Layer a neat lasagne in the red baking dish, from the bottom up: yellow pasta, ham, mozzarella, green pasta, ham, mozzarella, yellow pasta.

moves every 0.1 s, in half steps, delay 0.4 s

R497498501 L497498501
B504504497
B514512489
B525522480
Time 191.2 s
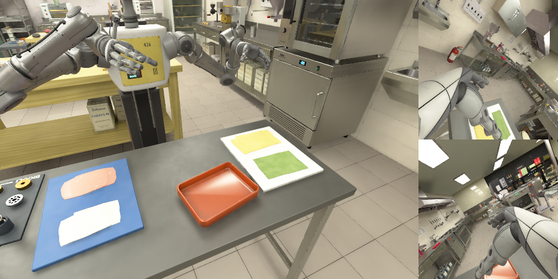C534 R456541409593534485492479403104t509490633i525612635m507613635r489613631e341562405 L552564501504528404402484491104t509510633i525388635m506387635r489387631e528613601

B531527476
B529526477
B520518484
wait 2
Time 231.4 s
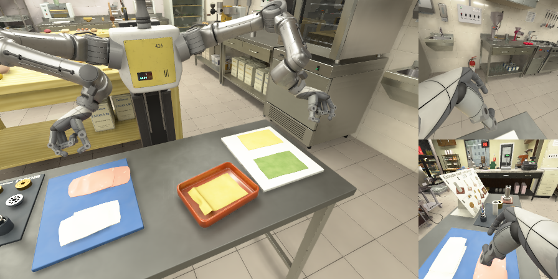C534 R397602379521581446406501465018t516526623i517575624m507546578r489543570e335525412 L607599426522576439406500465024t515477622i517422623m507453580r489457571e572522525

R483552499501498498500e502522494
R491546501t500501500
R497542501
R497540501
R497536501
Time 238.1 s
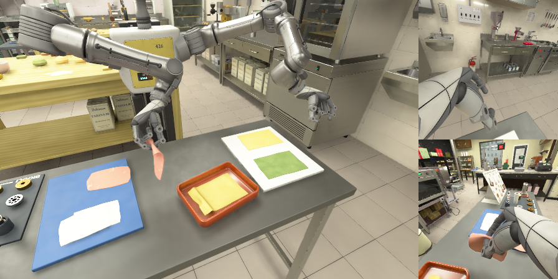C534 R461598382527581448412500453000t518542622i519559625m507549569r489547561e394521405 L607599426522576439406500465024t515477622i517422623m507453580r489457571e572522525

R602498505498494499500t501510497
R602498505500492500500t501510497
R602496505499492497500t501510496
R602496505499494497500t501510496
R600498506499494497500t501510496
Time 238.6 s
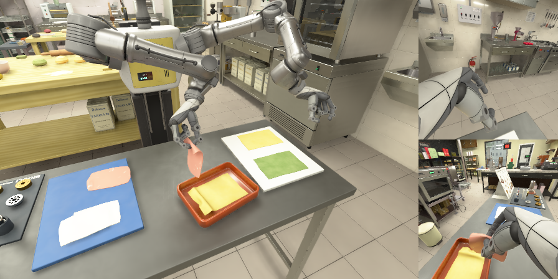C534 R490597383530581450414500449000t518542622i519559625m507549568r489547560e417525412 L607599426522576439406500465024t515477622i517422623m507453580r489457571e572522525

R585510504499494497500t501510496
R563524501499494497500t501510496
R532540496t501510496e532552527
R503552493t501510496e515552506
R478556484t501509497
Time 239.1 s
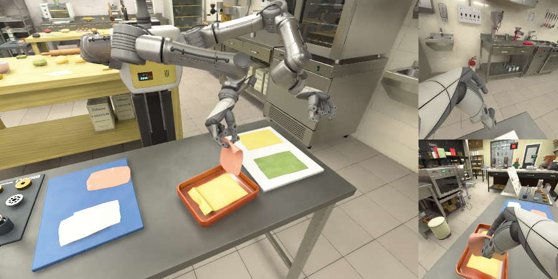C534 R518598385532581452417500445000t518542622i519559625m507549568r489547560e440533425 L607599426522576439406500465024t515477622i517422623m507453580r489457571e572522525

R464548478t501506498i502492496
R453540471t500505499i501494497m500500501r500500501
R448538469m500499502r500499502
R449536467
R452536471m500499502
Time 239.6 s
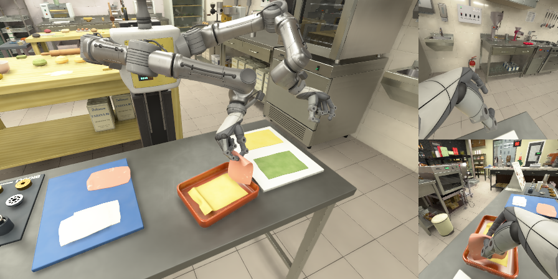C534 R523610382534581452418501443000t518542622i519559625m507549568r489547560e447544430 L607599426522576439406500465024t515477622i517422623m507453580r489457571e572522524

R455534472r500500501
R456536475
R464532478
R470528483
R481516490
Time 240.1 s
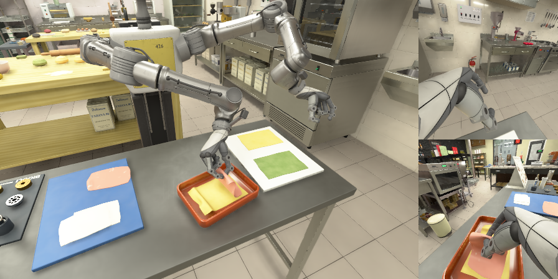C534 R511621374534581452418501443000t518542622i519559625m507547570r489546562e437547421 L607599426522576439406500465024t515477622i517422623m507453580r489457571e572522525

R490504498
hold
hold
hold
hold
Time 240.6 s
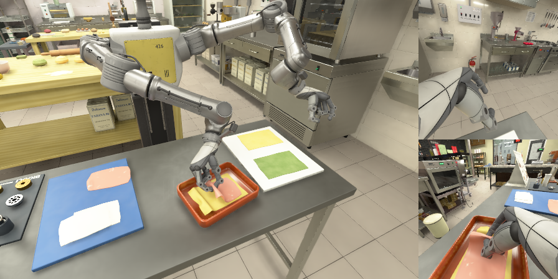C534 R504629369534581452418501443000t518542622i519559625m507547571r489546563e432551417 L607599426522576439406500465024t515477622i517422623m507453580r489457571e572522525

hold
R496496500
hold
hold
R497498501
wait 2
Rt500502499i501497498m500500502r500499502
Rt498492500i499507499m500498504r500498505
Rt497484500i498515499m500500507r500499506
Rt497483500i498517499r500499506
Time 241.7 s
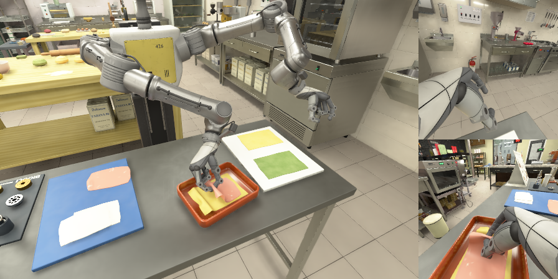C534 R503628369534581452418501443000t518542622i519559625m507547571r489546563e431551416 L607599426522576439406500465024t515477622i517422623m507453580r489457571e572522525

Rt498489500i499511500m500501505
hold
Ri500501500
hold
R497496501
R497494501
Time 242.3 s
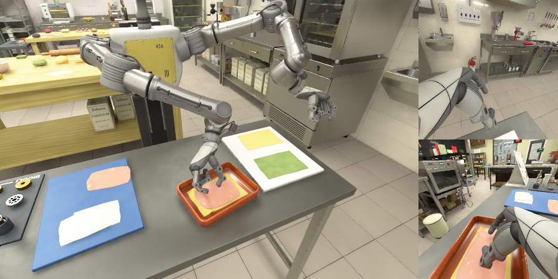C534 R503628369534581452418501443020t516525622i517576624m507547578r489544571e431551416 L607599426522576439406500465024t515477622i517422623m507453580r489457571e572522525

R497484501
R497472503
R491448501
R482428497499502497500
R455434487499504497500
R425456477499504497500
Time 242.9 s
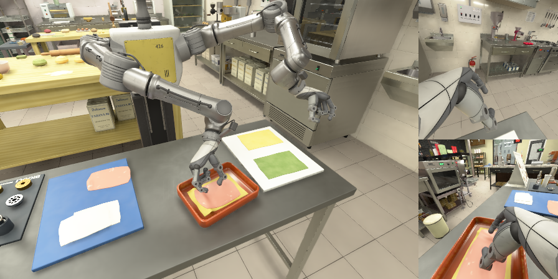C534 R503626369534581452418501443022t515524622i517577624m507547580r489544571e431550416 L607599426522576439406500465024t515477622i517422623m507453580r489457571e572522525

R406482471
R397498467501502498500
R395506466501504498500
R397508467499504497500
R396508469
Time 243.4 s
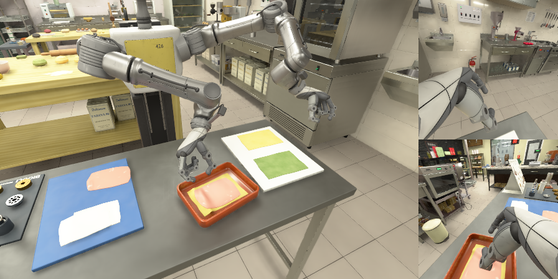C534 R492612365535579450417502445022t515524622i517577624m507547580r489544571e421539411 L607599426522576439406500465024t515477622i517422623m507453580r489457571e572522525

R394508468500504500500
R396508469501504498500
R397508467501504498500
R397506467499504497500
R397506467
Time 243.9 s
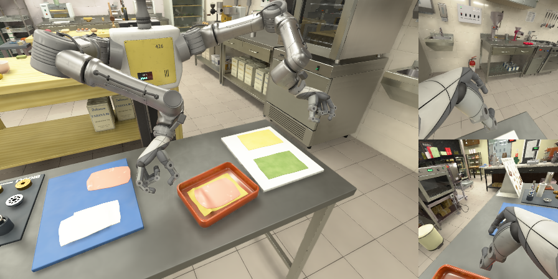C534 R465614356535579449416503446022t515524622i517577624m507547580r489544571e397534403 L607599426522576439406500465024t515477622i517422623m507453580r489457571e572522525

R394508468501502498500
R396508469501504498500
R397508467499504497500
R397508467
R400512468498502499500
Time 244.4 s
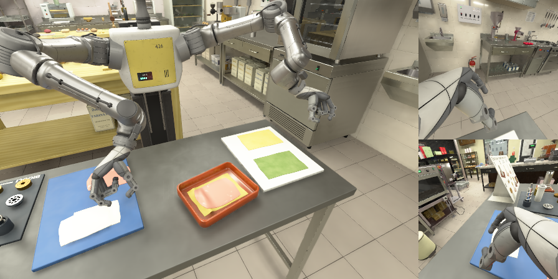C534 R437617347535578448414505449022t515524622i517577624m507547580r489544571e373532401 L607599426522576439406500465024t515477622i517422623m507453580r489457571e572522525

R409518474499504497500
R436534481
R467548490
R490552498
R497544501
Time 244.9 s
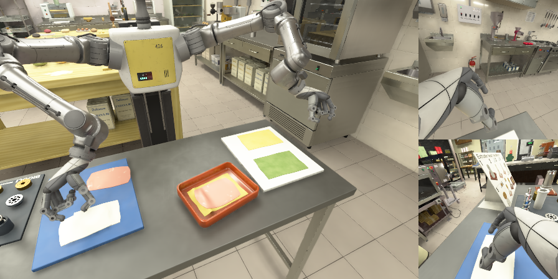C534 R410620338535577447413506451022t515524622i517577624m507547580r489544571e351532404 L607599426522576439406500465024t515477622i517422623m507453580r489457571e572523525

R499530502
R498522504
R498512504
Re512500497
hold
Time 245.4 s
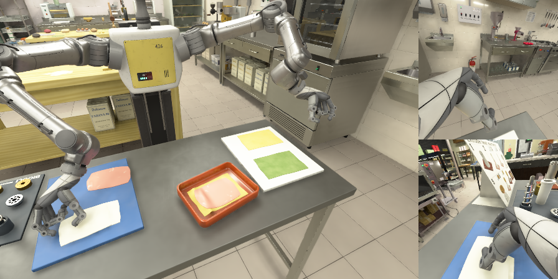C534 R403632336535577447413507452022t515524622i517577624m507547580r489544571e347539404 L607600426522576439406500465024t515477622i517422623m507453580r489457571e572523525

hold
R501502503t500501500i500499500
R504502506t501504500i500496500
R506500507t501504500i500495500
R507500505t500504500i500495500
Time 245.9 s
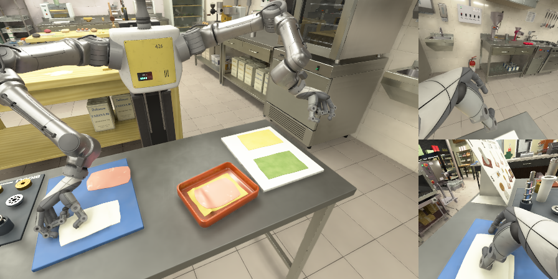C534 R404634336536576446413507452021t515525622i517577624m507547580r489544571e349540403 L607599426522576439406500465024t515477622i517422623m507453580r489457571e572523525

R505500504t501504501i501495500
R504500506i501495500
R505498504t501503501i501495500
R505500504t500504500i500495500
R507500505t500504500i500495500
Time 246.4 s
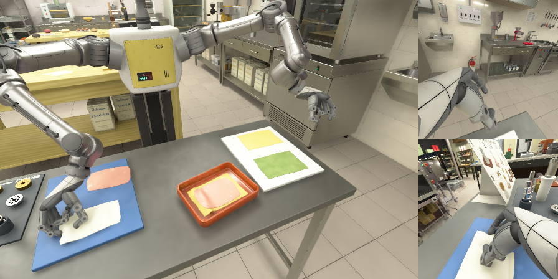C534 R405634336535577446413507452013t516531621i518572624m507547580r489544571e350540403 L607599426522576439406500465024t515477622i517422623m507453580r489457571e572523525

R507498505t500504501i500495500
R507498505t501503501i501495500
R505498504t501504501i501494500
R503498503t501504500i501494499
Rt501505500i501493499
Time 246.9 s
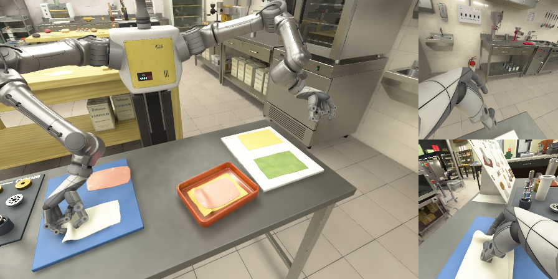C534 R406634337535577446413507452003t518537622i518565624m507547580r489544571e351540403 L607599426522576439406500465024t515477622i517422623m507453580r489457571e572523525

Rt501505500i500496499
Rt501505500i500498499
R499500502t501504499i501494497
Rt501506497i502490495m500500497r500500498
Rt501508497i502488495r500500497
R499498502t501508497m500500496r500500497
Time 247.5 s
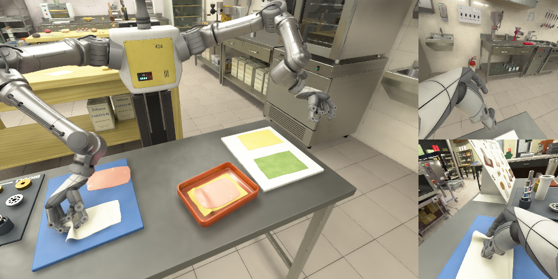C534 R407634338535577446413507452000t518542623i519561626m507547580r489544571e351540403 L607599426522576439406500465024t515477622i517422623m507453580r489457571e572523525

R499486502t501508497m500500497r500500497
R499472502499500502500t501508497m500500497r500500497
R501456503t501508497m500500497r500500497
R505444504498500504500t501508497m500500497r500501497
R510428507t501508497m500500497r500501497
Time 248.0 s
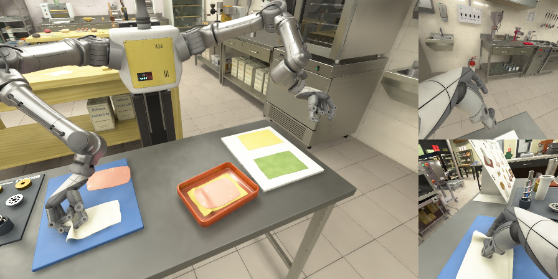C534 R408633338535577446413507452000t518543623i519560625m507547576r489544568e351540403 L607599426522576439406500465024t515477622i517422623m507453580r489457571e572523525

R517416507497500503500t501508497m500500497r500501497
R518410510496500505500t501508497m500500497r500501497
R519412510498500506500t501508497m500501497
R517430507t501508497r500501499
R508456506499500502500t501508497r500501499e512476503
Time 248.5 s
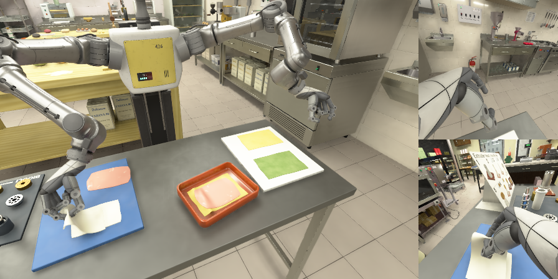C534 R409619339534577446412504452000t518543623i519560625m507547571r489545563e350533404 L607599426522576439406500465024t515477622i517422623m507453580r489457571e572523525

R503478503t501508497
Rt501508497
Rt501508497
Rt501508497
Rt501508497
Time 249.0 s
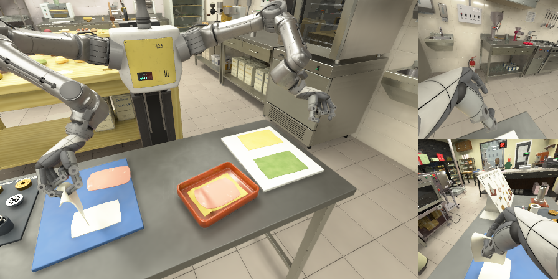C534 R413601340531577444412500452000t518543623i519560625m507548568r489546560e350523407 L607599426522576439406500465024t515477622i517422623m507453580r489457571e572522525

Rt501508497
Rt501508497
R499500502t501508497
Rt501508497
Rt501508497
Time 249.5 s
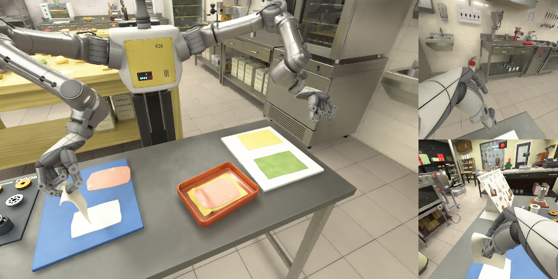C534 R414601340531577444412500452000t518543623i519560625m507548568r489546560e350522407 L607599426522576439406500465024t515477622i517422623m507453580r489457571e572522525

Rt501508497
Rt501508497
Rt501508497
R503498503t501508497
R516498509t501508497
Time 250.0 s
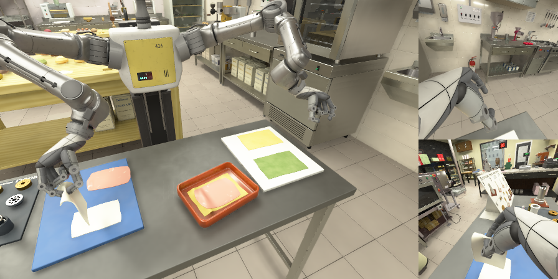C534 R414601340531577444412500452000t518543623i519560625m507548568r489546560e350522407 L607599426522576439406500465024t515477622i517422623m507453580r489457571e572522525

R535498515t501508497
R563498527t501508497
R585498534500498500500t501508497
R595498538t501508497
R595498538500498500500t501508497
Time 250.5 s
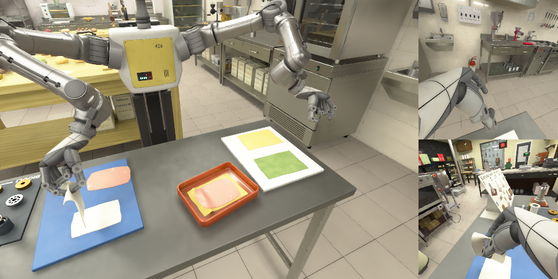C534 R416601341531577444412500452000t518543623i519560625m507548568r489546560e352522406 L606599426522576439406500465024t515477622i517422623m507453580r489457571e572522525

R596498539500496500500t501508497
R596498539t501508497
R594498540501498498500t501508497e592508502
R594496540t501508497
R596496539500496500500t501508497
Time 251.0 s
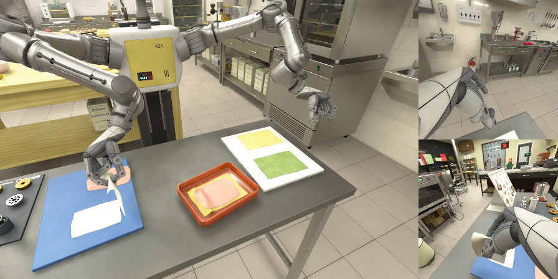C534 R440601350532577445413500450000t518543623i519560625m507548568r489546560e370524403 L607599426522576439406500465024t515477622i517422623m507453580r489457571e572522525

R595498538t501508497
R595500538t501508497
R595498538499496497500t501508497
R594498540t501508497
R594498540t501508497
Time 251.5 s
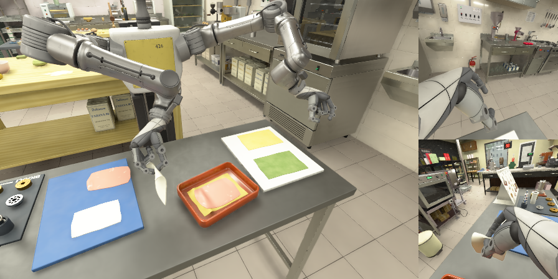C534 R467601361533577446414500448000t518543623i519560625m507548568r489546560e394526404 L607599426522576439406500465024t515477622i517422623m507453580r489457571e572522525

R595496538500498500500t501508497
R595496538500496500500t501508497
R594498540t501508497
R592500539499496497500t501508497
R591502537t501508497
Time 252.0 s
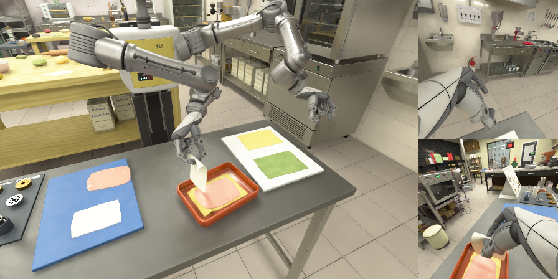C534 R493601371534577446415500447000t518543623i519560625m507548568r489546560e418530411 L607599426522576439406500465024t515477622i517422623m507453580r489457571e572522525

R578510531t501508497
R546530520t501508497
R516548504t501508497
R491554492t501508497
R474550485t501508497
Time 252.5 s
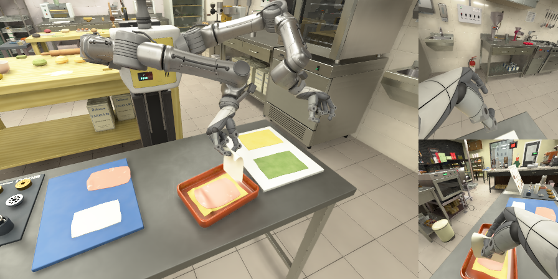C534 R519602381535578447416501445000t518543623i519560625m507548568r489546560e440537425 L607599426522576439406500465024t515477622i517422623m507453580r489457571e572522525

R458542476t501508497
R450532470500498500500t501508497
R446530468t501508497
R450532470t501508497
R453534471t501508497
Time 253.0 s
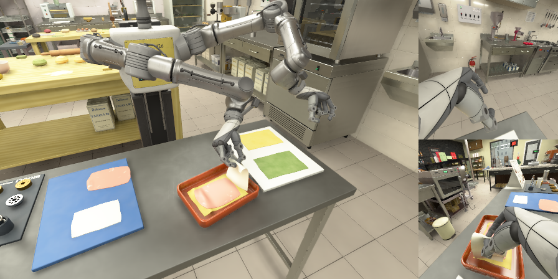C534 R521615380536577447416501445000t518543623i519560625m507548568r489546560e446546429 L607599426522576439406500465024t515477622i517422623m507453580r489457571e572522524

R458532476t501508497
R465526481t501508497
R473520486t501508497
R485508494t501508497
Rt501508497
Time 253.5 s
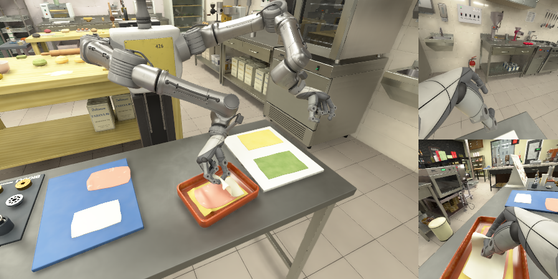C534 R508624372536577447417501444000t518543623i519560625m507548568r489546560e436549420 L607599426522576439406500465024t515477622i517422623m507453580r489457571e572522525

R497496501t501508497
Rt501508497
Rt501508497
Rt501508497
Rt501508497
R496496500t501508497
Rt501508497
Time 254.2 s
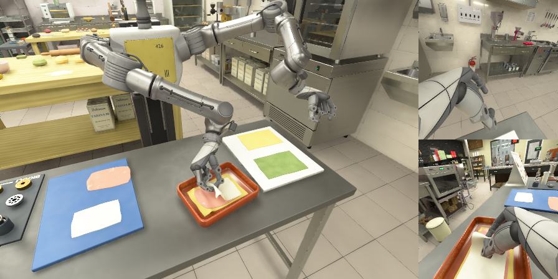C534 R504628369536577447417501444000t518543623i519560625m507548568r489546560e433550417 L607599426522576439406500465024t515477622i517422623m507453580r489457571e572522525

Rt501508497
Rt501508497
Rt501508497
Rt500503498i501495496m499500501r500500502 L490500498
Rt498492499i499507498m499499506r500499506 L481504494
Rt497481500i498518499r500497508 L470508489
R497496501t497480500i498520499m500499510r500499506 L462510486
R497484501500502500500t497485500i498514500r500499506 L453514482
R497470503t499494500i499505500m500500505 L443518476
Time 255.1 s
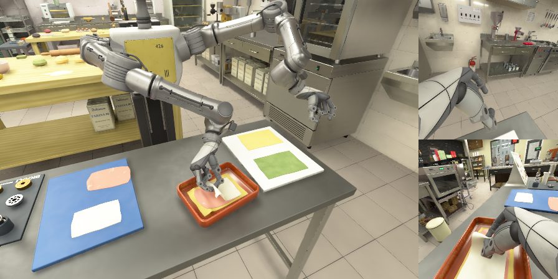C534 R504628369536577447417501444000t518542622i519560625m507548568r489546560e432550417 L606600426522576439406500465024t515477622i517422623m507453580r489457571e572522524

R495446502500504500500 L439520474e486508446
R490422502502506501500 L437520473e483508443
R470414505502506501500 L436520473
R442424508502508501500 L435520474
R417446510502508501500 L435520474
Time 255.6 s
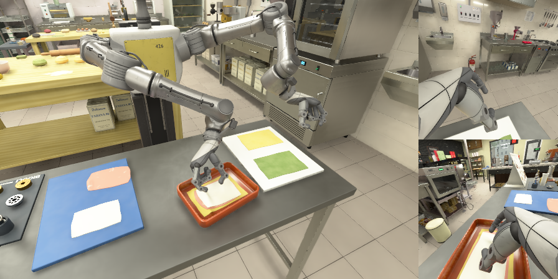C534 R504625369535577447416500445027t515521622i517581624m507547579r489544571e432548417 L596604421522576439406500465024t515477622i517422623m507453580r489457571e570524517

R401470512502508501500 L436520473
R393488511502508501500 L436522473502500501500
R391492512502508501500 L437522473
R392494513502508501500 L437522473
R392492515503508503500e419488476 L439522474e467518445
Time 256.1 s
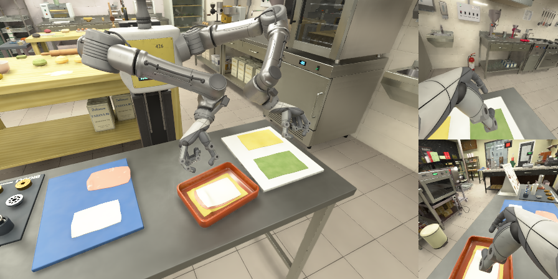C534 R493606370532578446413501450027t515521622i517581624m507547580r489544571e422533413 L579610414522576439406500465024t515477622i517422623m507453580r489457571e566526503

R392494515503508503500 L441524475
R391494512502508501500 L444524478
R391494512502508501500 L455528483
R392494515501508503500 L468534488
R392494515503508503500 L479538493
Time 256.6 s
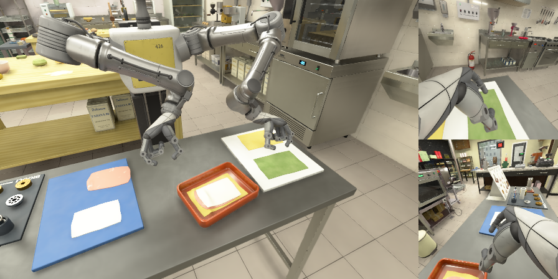C534 R465603373528579445410501456027t515521622i517581624m507547580r489544571e400526405 L563617406522577440406500465024t515477622i517422623m507453580r489457571e559531489

R392492513503508503500 L488538497
R392492513502508501500 L496534500
R392494515502508501500 L497528501
R394494514501508503500 L499520502
R397494512501506503500e414488524 L498518504
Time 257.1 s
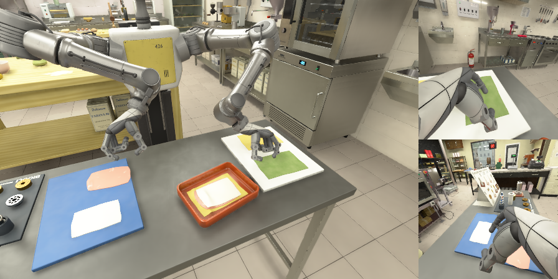C534 R436602377524580445408501461027t515521622i517581624m507547580r489544571e376522403 L552625401522577440406500465024t515477622i517422623m507453580r489457571e553537480

R417494512502506501500 L498516504
R444496509 L499512502
R472498505501502503500 L501508503
R490498502501502503500
Lt500501501
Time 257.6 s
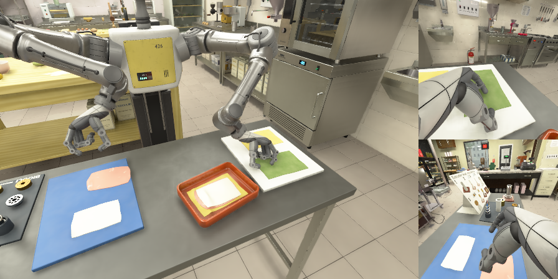C534 R408600380520580444406501467027t515521622i517581624m507547580r489544571e351518408 L552633401522577440406500465024t515477622i517422623m507453580r489457571e552543478

hold
Li499500501
Lt500501502
hold
R506500502
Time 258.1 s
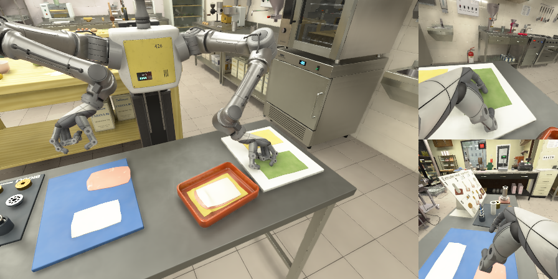C534 R399599381519581444405501469027t515521622i517581624m507547580r489544571e344517411 L552634401522577440406500465024t515477621i517422623m507453580r489457571e552544477

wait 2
R502498501 Lt500500502
L506506502t500496500i500504500
L509504504t501495500i501505500
L511504505t501495500i501505500
L508504506t501496500i501505500
L508502506t501496500i500504500
